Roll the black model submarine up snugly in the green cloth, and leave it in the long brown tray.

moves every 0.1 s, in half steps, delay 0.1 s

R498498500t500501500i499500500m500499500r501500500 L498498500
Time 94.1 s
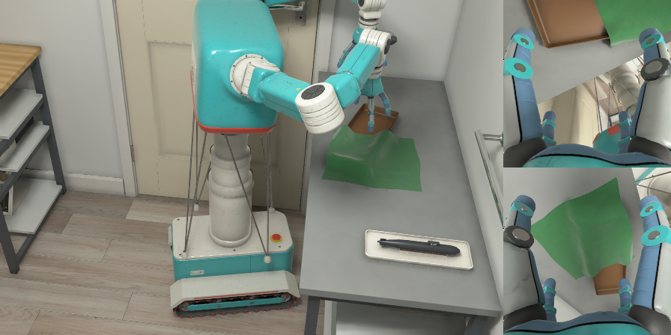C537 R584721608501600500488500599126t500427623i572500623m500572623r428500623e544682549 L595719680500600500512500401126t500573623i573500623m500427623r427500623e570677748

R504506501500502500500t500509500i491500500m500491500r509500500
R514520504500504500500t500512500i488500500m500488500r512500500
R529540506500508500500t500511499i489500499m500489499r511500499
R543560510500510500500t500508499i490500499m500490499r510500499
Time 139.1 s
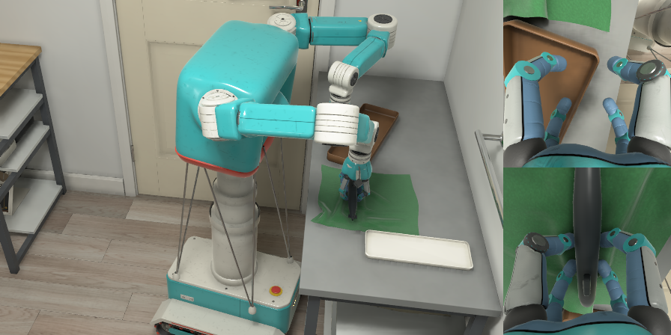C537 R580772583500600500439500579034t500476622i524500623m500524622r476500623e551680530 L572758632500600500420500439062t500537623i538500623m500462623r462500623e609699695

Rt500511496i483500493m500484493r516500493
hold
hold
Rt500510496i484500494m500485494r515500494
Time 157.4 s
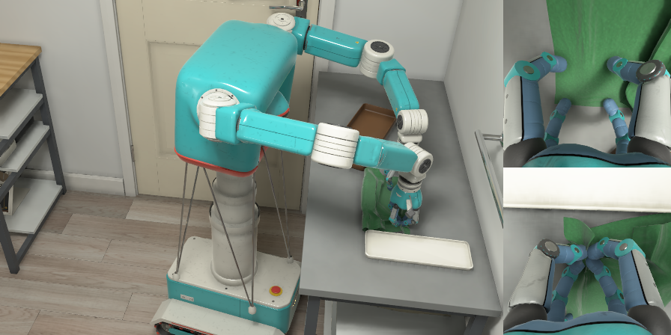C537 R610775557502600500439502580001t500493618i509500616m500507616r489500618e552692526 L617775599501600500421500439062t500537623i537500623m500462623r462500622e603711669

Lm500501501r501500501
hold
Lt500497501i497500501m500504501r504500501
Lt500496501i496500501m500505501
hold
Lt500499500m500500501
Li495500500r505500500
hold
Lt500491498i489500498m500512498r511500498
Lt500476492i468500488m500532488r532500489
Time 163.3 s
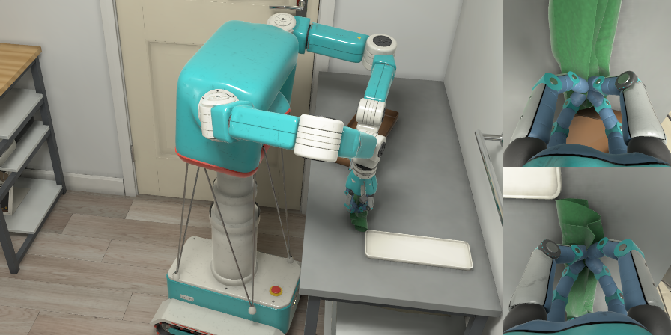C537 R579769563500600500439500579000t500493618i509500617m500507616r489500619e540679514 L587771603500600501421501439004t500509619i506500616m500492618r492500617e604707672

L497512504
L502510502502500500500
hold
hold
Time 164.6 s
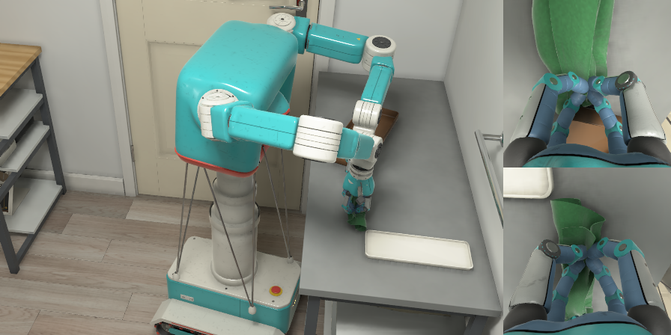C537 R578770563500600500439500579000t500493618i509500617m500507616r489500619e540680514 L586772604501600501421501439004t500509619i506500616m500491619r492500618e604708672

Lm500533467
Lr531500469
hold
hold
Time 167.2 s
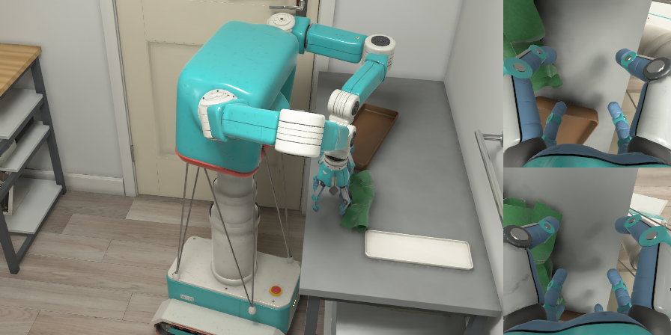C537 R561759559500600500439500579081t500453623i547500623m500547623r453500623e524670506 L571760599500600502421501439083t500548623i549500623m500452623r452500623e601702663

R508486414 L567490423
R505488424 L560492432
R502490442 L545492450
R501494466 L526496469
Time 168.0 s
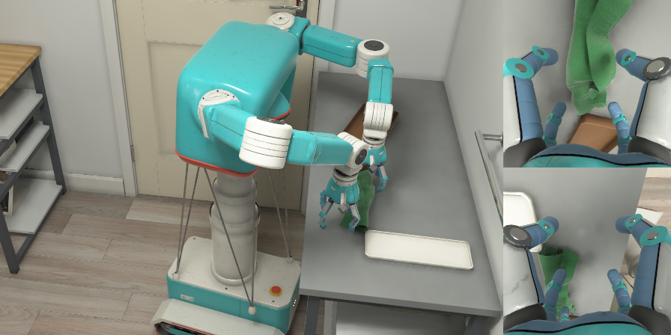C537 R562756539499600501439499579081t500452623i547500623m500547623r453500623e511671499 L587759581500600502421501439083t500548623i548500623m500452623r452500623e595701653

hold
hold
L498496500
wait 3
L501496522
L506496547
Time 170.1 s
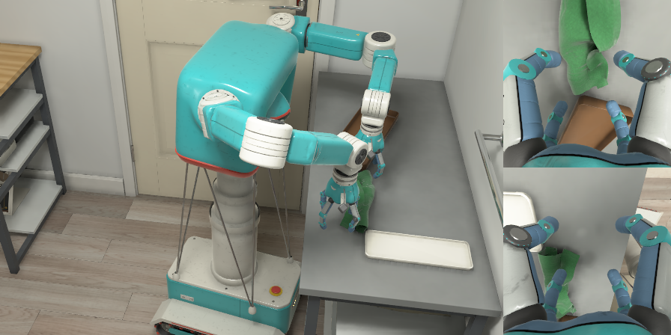C537 R562756539499600500439499579081t500452623i547500623m500547623r453500623e511671499 L586758591500600502421501439075t500544623i544500623m500456623r457500623e599701660

L474522452t500498500i498500500m500502500r502500500
L485528476t500491499i488500498m500512498r512500498
L493530493t500502500i504500500m500496500r496500500
L498520502
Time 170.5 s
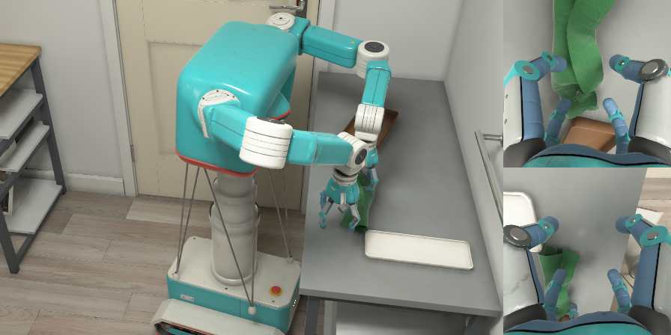C537 R562756539499600500439499579081t500452623i547500623m500547623r453500623e511671499 L582763583500600502421501439060t500537623i535500622m500464622r465500622e595704653

Li507500501m500494501r493500501
hold
hold
hold
L490500501
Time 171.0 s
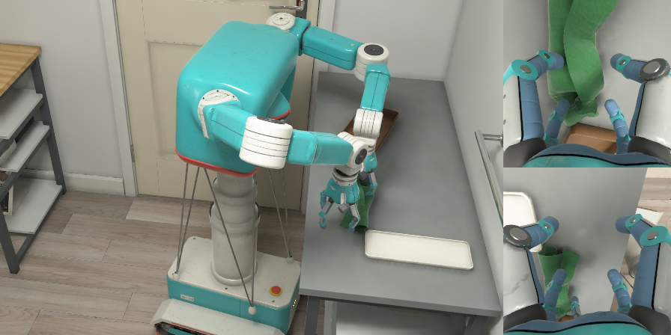C537 R562756539499600500439499579081t500452623i547500623m500547623r453500623e511671499 L582765583500600502421501439069t500541623i541500623m500459623r459500623e595705653

L482504501
L475504505
L475504507
L479508507
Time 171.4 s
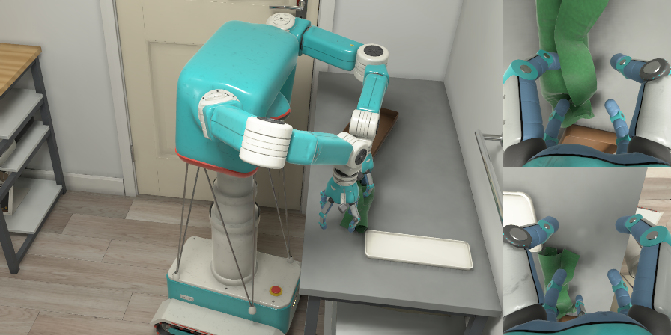C537 R562756539499600500439499579081t500452623i547500623m500547623r453500623e511671499 L578767583500600502421501439070t500541623i541500623m500459623r458500623e595706653

L479512507
L483514510
L484518510
L486518510
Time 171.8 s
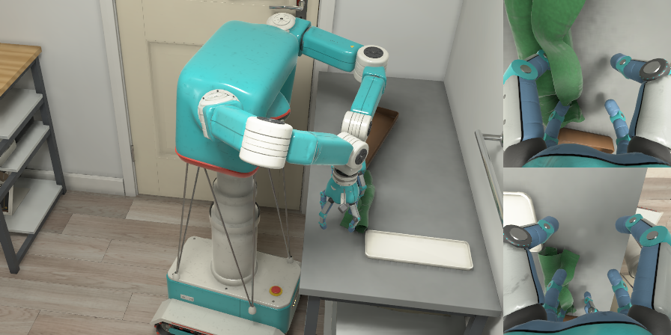C537 R562756539499600500439499579081t500452623i547500623m500547623r453500623e511671499 L575769585500600502421501439070t500541623i541500623m500459623r458500623e595707653

L484518512
L484512516
L479506517
L477500519
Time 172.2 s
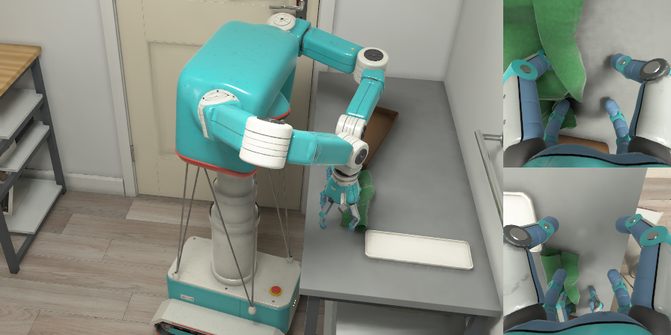C537 R562756539499600500439499579081t500452623i547500623m500547623r453500623e511671499 L572773587500600502421501439070t500541623i542500623m500459623r458500623e595709654

L479498517
L486498510
hold
hold
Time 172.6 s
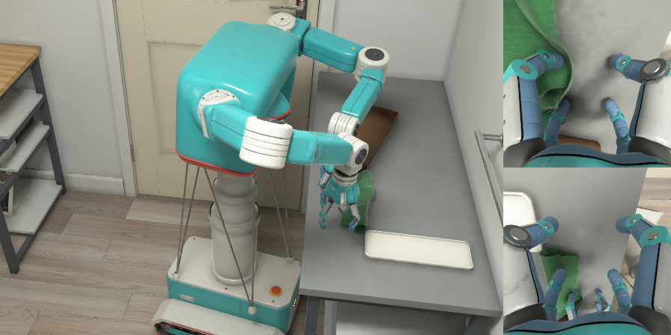C537 R562756539499600500439499579081t500452623i547500623m500547623r453500623e511671499 L568774590500600502421501439070t500541623i542500623m500459623r458500623e596709655

hold
hold
R508502517t500503500i498500500m500497500r502500500 L505498511t500498500i498500500m500503500r503500500
R515506534t500511500i489500500m500489500r511500500 L509498519t500489500i489500500m500511500r511500500
R522508545t500512500i488500500m500488500r512500500 L515498526t500488500i488500500m500512500r512500500
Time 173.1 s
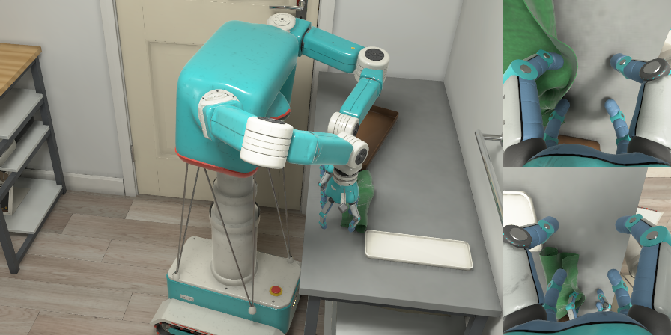C537 R563757541499600500439499579078t500454623i547500623m500546623r454500623e515672500 L569774592500600502421501439067t500540623i541500623m500460623r460500623e597709657

R523508550t500504499i495500499m500495499r505500499 L516496529t500489500i488500500m500511500r512500500
R523512552t500516495i477500493m500476493r523500493 L514496530t500496499i492500498m500508498r508500498
R523514550t500504499i494500499m500494499r506500499e554502532 L514496532t500484494i476500490m500524490r524500490
R524518548t500515496i479500494m500480494r521500494e552502533 L516498532t500497500i495500499m500505499r505500499
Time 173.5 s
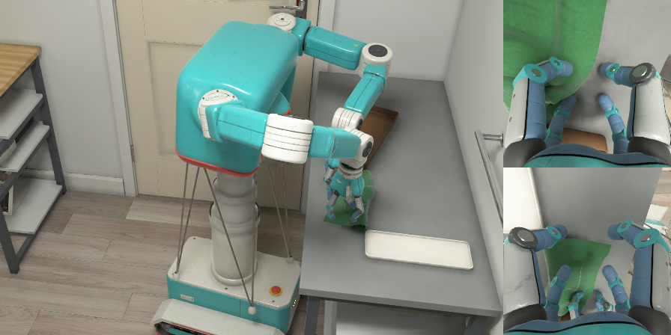C537 R568759551499600500439499579054t500466622i534500622m500533622r466500622e524672505 L572774597500600502421501439043t500528623i529500623m500472623r472500623e600709662

R520520543t500495503i508500503m500509503r492500503 L514498532t500489496i484500494m500516494r516500494
R512528530 L508498529t500506503i510500504m500490504r490500504
R506530517 L503496523m500490504r490500504
R501518506 L500498514i512500504
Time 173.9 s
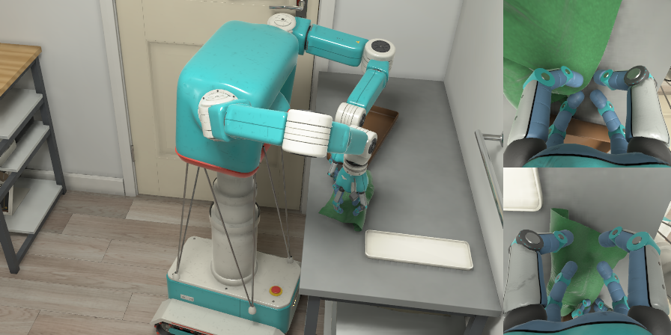C537 R573765560499600500439499579050t500467623i531500623m500531623r469500623e535675511 L575774604500600502421501439026t500522621i519500620m500482620r482500620e603708670

Li505500502
R498498500
hold
hold
L500494498504500503500
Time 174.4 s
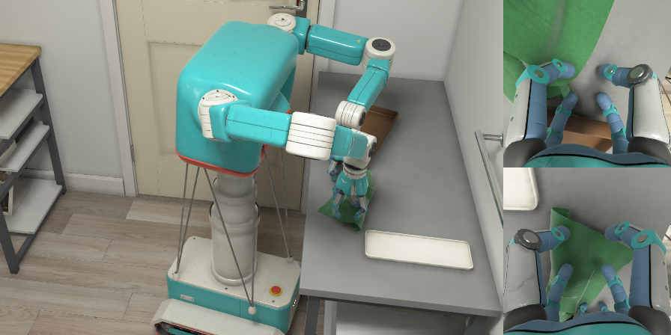C537 R573767560499600500439499579055t500466624i535500623m500535623r465500623e535676512 L575774605500600502421501439039t500526623i527500623m500474623r474500623e603708670

L501492496509500507500
L501494494512500512500
L501496494514500514500
L499500496514500512500
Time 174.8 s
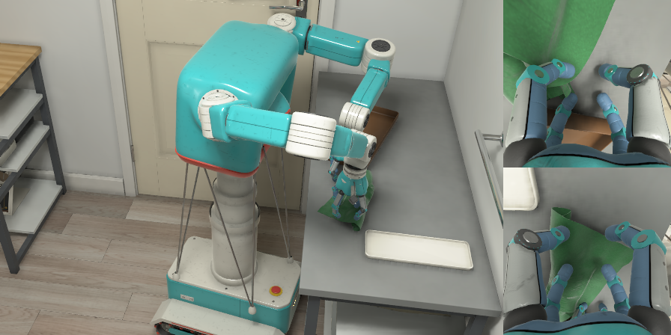C537 R573767560499600500439499579055t500466624i535500623m500535623r465500623e535676512 L575773605494599509421500439039t500526623i527500623m500474623r474500623e602709667

L498502498511500508500
hold
hold
L500498500500500500500
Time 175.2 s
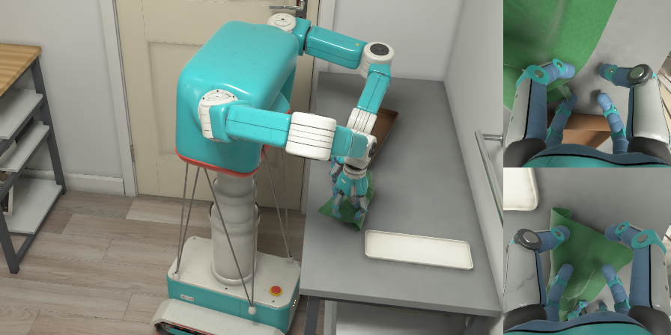C537 R573767560499600500439499579055t500466624i535500623m500535623r465500623e535676512 L575774604489598515421500439039t500526623i527500623m500474623r474500623e601710665

hold
hold
R493482493 L498502502
R488466482 L497504504
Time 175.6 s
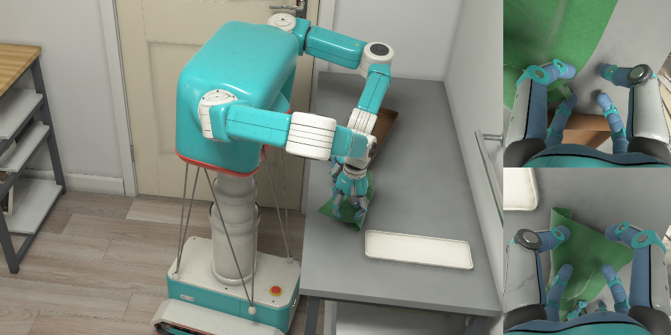C537 R573767560499600500439499579055t500466624i535500623m500535623r465500623e534675511 L575774604489598515421500439039t500526623i526500623m500474623r474500623e601710665

R479462465 L494506503
R471466448 L488506500
R465470433 L480506495502502502500i501500501
R462474428 L471506490
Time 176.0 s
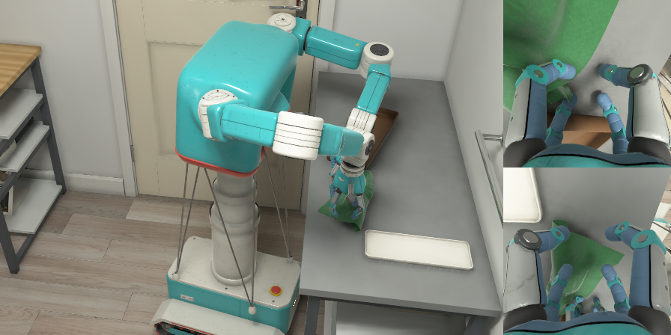C537 R568760551500600500439499579055t500466624i535500623m500535623r465500623e521672503 L575774604489598514421500439039t500526623i525500622m500474623r474500623e601710664

R468480441 L467504487i503500502
R479486461 L469502488i504500503
R491492481 L471502488i505500503
L473502488i506500503
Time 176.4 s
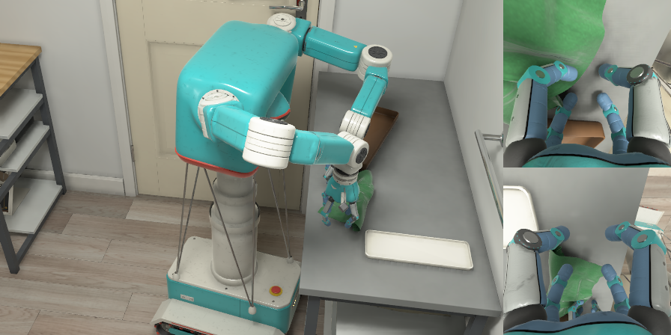C537 R563756540500600501439499579055t500466624i535500623m500535623r465500623e512672499 L570774602489598515421500439039t500526623i523500621m500474623r474500623e599711661

L481502493i507500503
Li508500503
Li509500503
Li509500504
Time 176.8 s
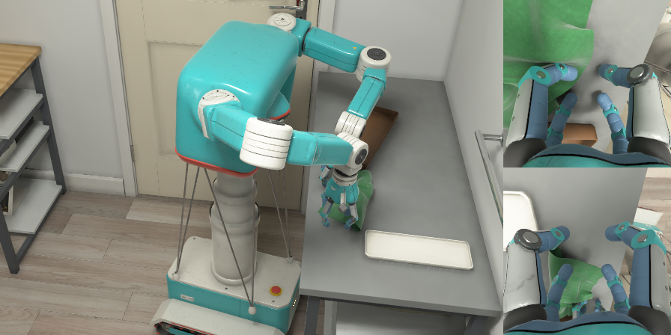C537 R562756539499600500439499579055t500466624i535500623m500535623r465500623e511672499 L567774600489598515421500439039t500526623i523500622m500474623r474500623e598711659

L494500499i510500504
L494486499
L498468500500500500500i511500503
L512454504496500497500i505500501
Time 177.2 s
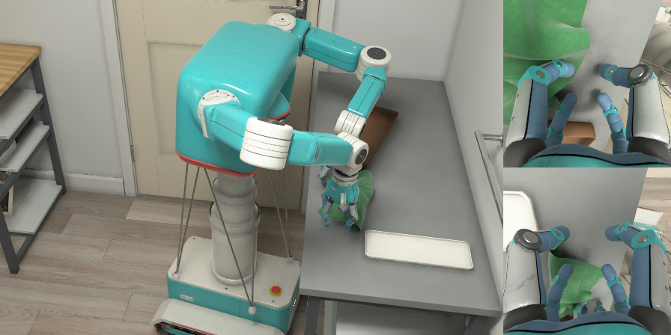C537 R562756539499600500439499579055t500466624i535500623m500535623r465500623e511672499 L567771600489598515421500439039t500526623i532500626m500474623r474500623e598709659

L525450508493500495500i497500498
L542456514487500490500i494500498
L556464520484500488500i495500498
L552472517484500488500i497500499
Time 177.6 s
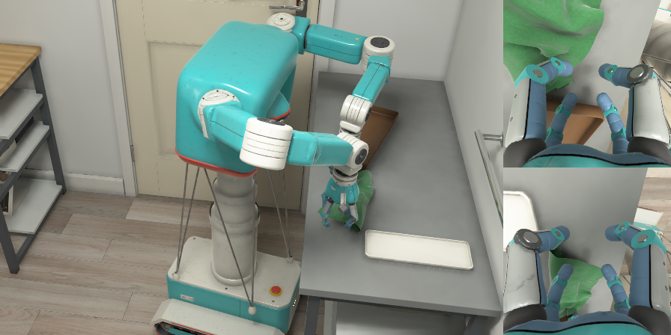C537 R562756539499600500439499579055t500466624i535500623m500535623r465500623e511672499 L574763602494600508421500439039t500526623i529500624m500474623r474500623e601704664

L537482513487500490500
L517490506
L506494503
hold
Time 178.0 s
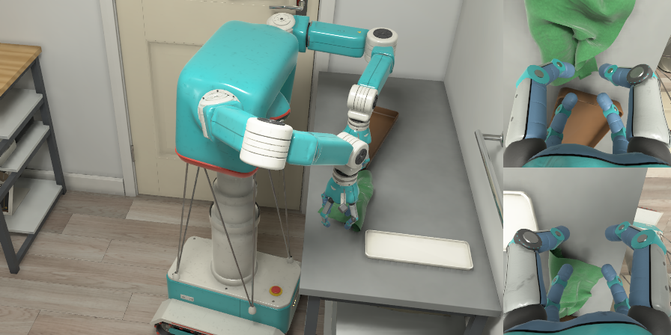C537 R562756539499600500439499579055t500466624i535500623m500535623r465500623e511672499 L581760604499600500421500439039t500526623i527500623m500474623r474500623e605701672

hold
R501504518496500497500e519492511 L492504499497500504500
R505514537493500495500 L486510498493500507500
R510526560489500492500 L480516499490500511500
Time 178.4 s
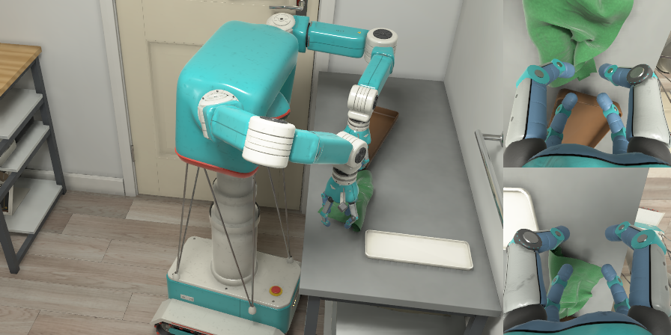C537 R563758543501600498439503579055t500466624i535500623m500535623r465500623e515671501 L580761604497600498421496439039t500526623i527500623m500474623r474500623e605703673

R514536575489500490500 L476520497488500512500
R513538579489500490500 L474524496488500514500
R510534570489500490500 L478524497490500515500
R506532547491500493500e562514545 L484526498493500509500
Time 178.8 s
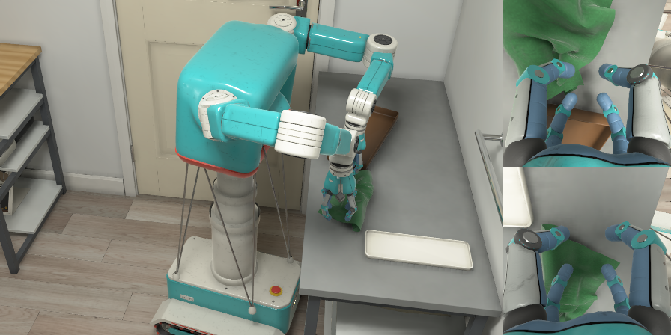C537 R566766558508599489440514579055t500466624i535500623m500535623r465500623e533673511 L575767603487599490422483440039t500526623i527500623m500474623r474500623e605709676

R503532523e537516525 L490528499495500503500
R501528508 L492526499
R498522502 L496524501
R498516500 L498518502
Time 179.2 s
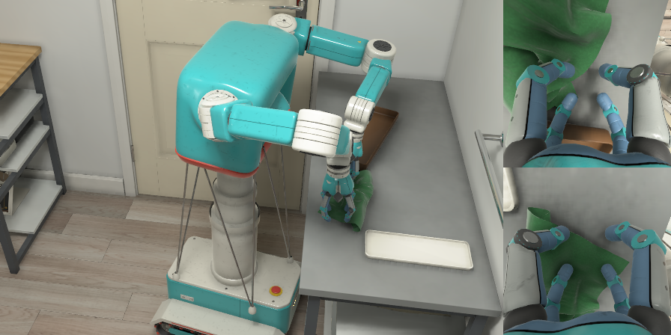C537 R567773561509599487440516579055t500466624i535500623m500535623r465500623e539677515 L574773602485598488422481441039t500526623i527500623m500474623r474500623e605714677

R498512500 L498514502
L500506500
R500504498
Lm500498501
Rm500502502 Lm500497502
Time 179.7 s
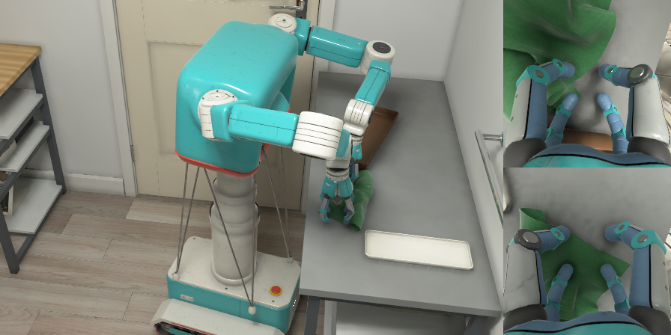C537 R567774562509599488440515579054t500466624i535500623m500533622r465500623e539678515 L574774603486598488422481440038t500526623i527500623m500475622r474500623e605714677

L498504500500500502500m500496502
R499502492m500503502 L495502505
R498500486496500497500 L492502513
R495502477 L489502519500500502500m500495502
R492502471m500501502 L487500522m500494503
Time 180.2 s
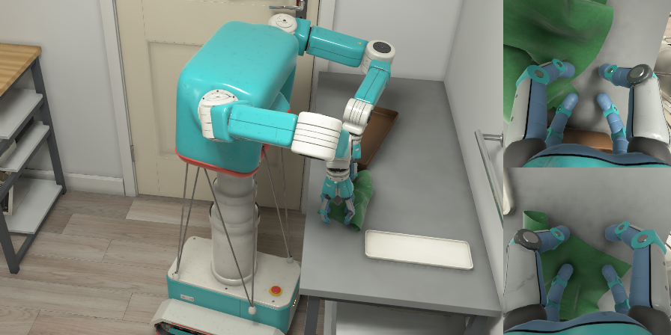C537 R567773560510599488440516578057t500466624i535500623m500537623r465500623e538678513 L573774605485598488422481441037t500526623i527500623m500476622r474500623e605715679

R490504468m500499502 L487500524
R490504468m500498501 L486502526m500494503
R490506468 L486502526m500494502
R492506471m500495501 L485502524m500493502
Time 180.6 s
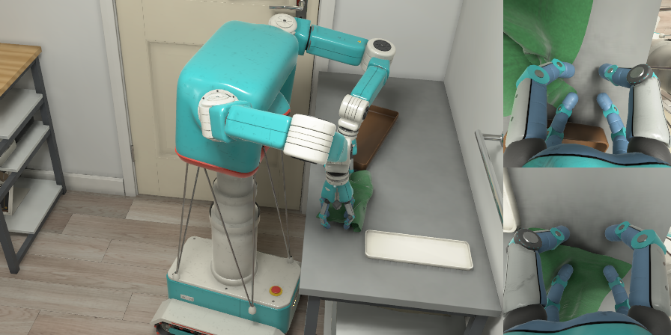C537 R566773555510599488440515579060t500466624i535500623m500539624r465500623e533677509 L570774609485598488422480441038t500526623i527500623m500475623r474500623e606715682

R493506479m500494501e493498493 L490502517m500492502
Rm500493500e502498502
Rm500493500 Lm500492502
Rm500492499
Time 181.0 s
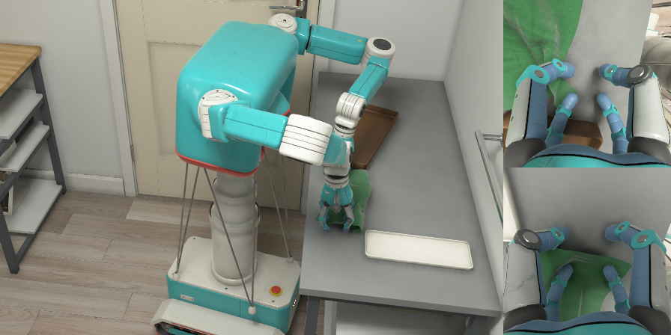C537 R565773553510599488440515579059t500466624i535500623m500538624r465500623e532677509 L569774611485598488422480441038t500526623i527500623m500475623r474500623e606715684

R497502492m500492499 L498500502t500504500i504500500m500487502r495500500
R497484492m500492499 L496482497t500513500i512500500m500477501r487500500
R499464494498500500500m500493500 L495462491t500520500i520500500m500466499r480500500
R499444490502500500500m500499500 L504446470502500498500m500475498r483500500
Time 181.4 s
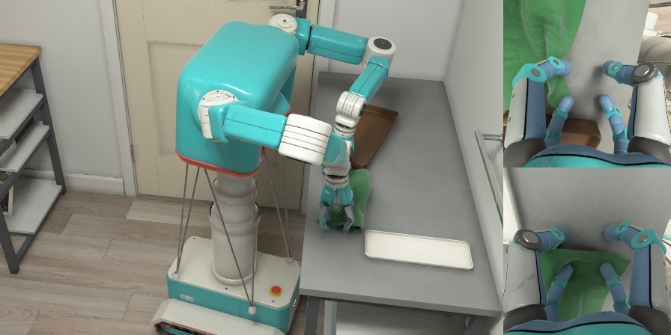C537 R565770552510599487440516579051t500466624i535500623m500531623r465500623e530675508 L569770610484598488422480441070t500538623i537500624m500455624r463500623e607713683

R499440478504500503500m500503500 L517442450507500493500m500494499
R499450465507500507500m500504500 L536454428510500489500m500505500
R500464460509500509500 L550470416510500487500
R500472458511500510500m500502500 L554478415510500485500t500501500
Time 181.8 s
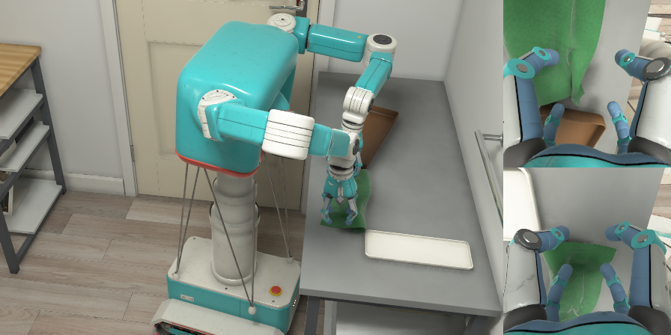C537 R565760546505600492440509579054t500466624i535500623m500534623r465500623e520670504 L576761596491599494421489440084t500547623i547500623m500450623r453500623e603705668

R500474460511500508500 L551480420510500485500m500502500
R498480467507500505500 L541484437508500489500
R499486480503500505500e485496494 L528488459505500493500
R499492492e496494499 L515492480
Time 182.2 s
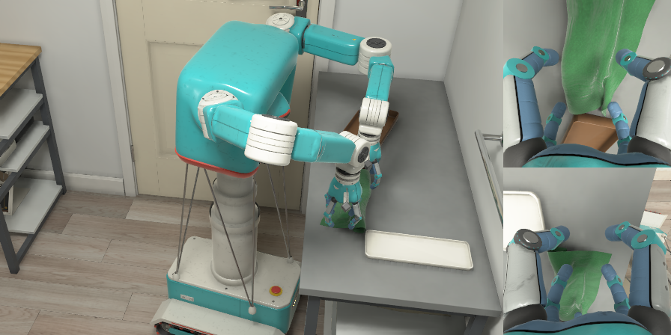C537 R565756539500600498439502580055t500466624i535500623m500535623r465500623e513670500 L585758583498600501420499439083t500548623i547500623m500452623r453500623e596701654

R498496498 L503496494
L498498500498498498500
hold
hold
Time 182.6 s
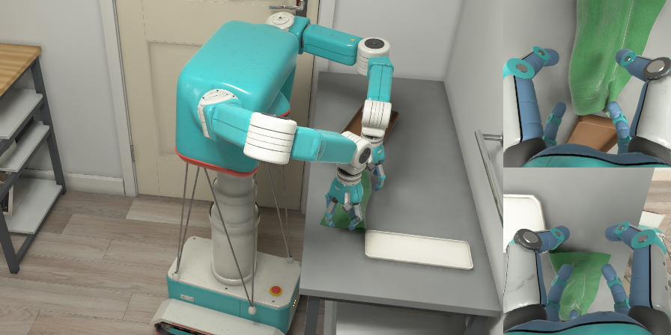C537 R565756538500600498439501580055t500466624i535500623m500535623r465500623e513670500 L586758582499600501421500439083t500548623i547500623m500452623r453500623e595700653

L500508498500506500500
L501518494500512500500
L499530492498514500500
L499536492498514498500
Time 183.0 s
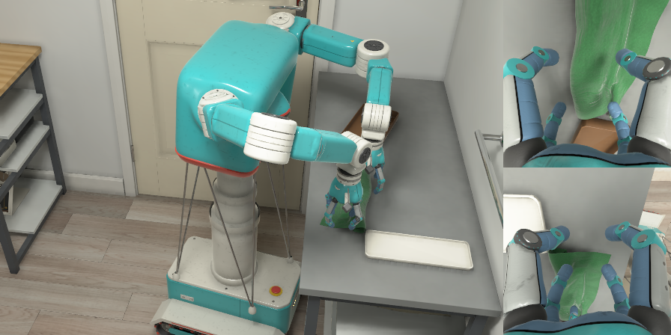C537 R565756538500600498439501580055t500466624i535500623m500535623r465500623e513670500 L586762581499600500417500445083t500548623i547500623m500452623r453500623e594703652

L501540496498510498500
L498542498500504500500
L498538500
L500530502
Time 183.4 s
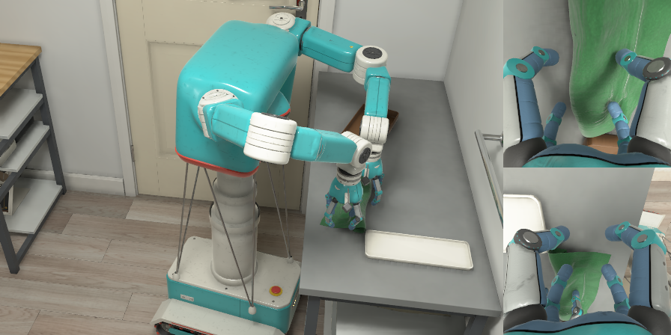C537 R565756538500600498439501580055t500466624i535500623m500535623r465500623e513670500 L586771580500600500414500448083t500548623i547500623m500452623r453500623e593708651

L498516502
hold
L498498500
hold
Lt500496500i496500500m500504500r504500500
Lt500488500i488500500m500512500r512500500
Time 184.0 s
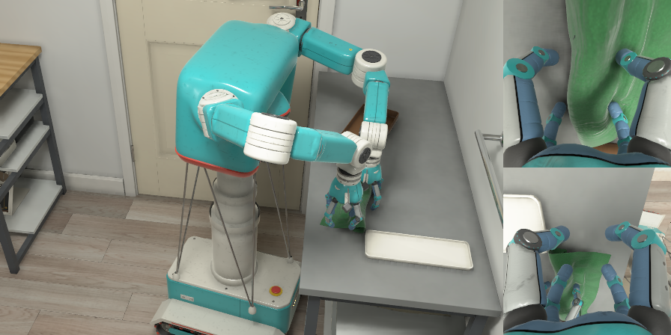C537 R565756538500600498439501580055t500466624i535500623m500535623r465500623e513670500 L586774580500600500415500448083t500548623i547500623m500452623r452500623e593709651

Lt500488500m500512500
Lt500488500i488500500m500512500r512500500
Lt500488500i488500500m500512500r512500500
Lt500488500i488500500m500513500r513500500
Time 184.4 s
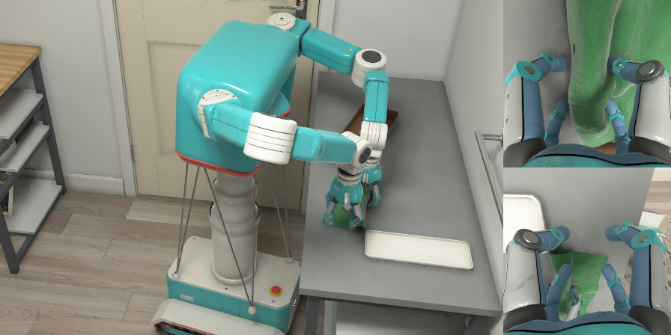C537 R565756538500600498439501580055t500466624i535500623m500535623r465500623e513670500 L586774580500600500415500448057t500534623i534500623m500463624r464500624e593709651

Lt500488500i488500500m500513500r514500500
Lt500499499i493500499m500502499r502500499
Lt500492497i491500497m500509497r511500496
Lt500487496i484500495m500516495r517500494
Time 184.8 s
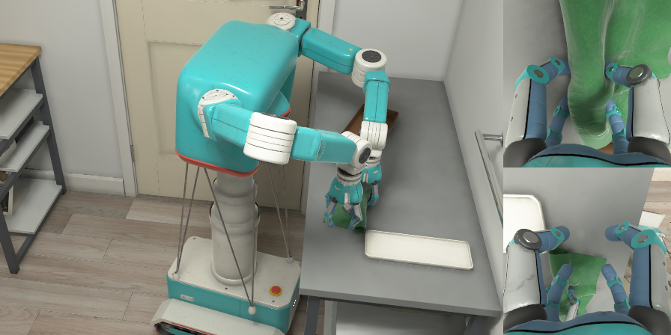C537 R565756538500600498439501580055t500466624i535500623m500535623r465500623e513670500 L586773580500600500415500448049t500530624i530500625m500467624r466500625e593709651

Lt500485496i482500494m500518495r520500494
Lt500485495i481500493m500517494r520500493
Lm500515495r518500494
hold
